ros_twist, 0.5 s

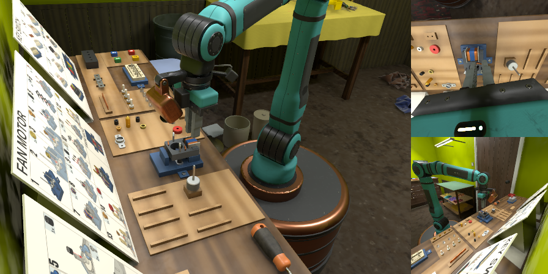R 574 156 100, 0 -1 -100, -1 100 -1, 13. Camera 964 728 565, -49 -66 -57, -82 56 7

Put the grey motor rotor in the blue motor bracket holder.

twist: {linear: {x: 0.069, y: 0.116, z: 0.008}, angular: {x: 0.00, y: 0.00, z: 0.65}}
gripper: {position: 0.013}
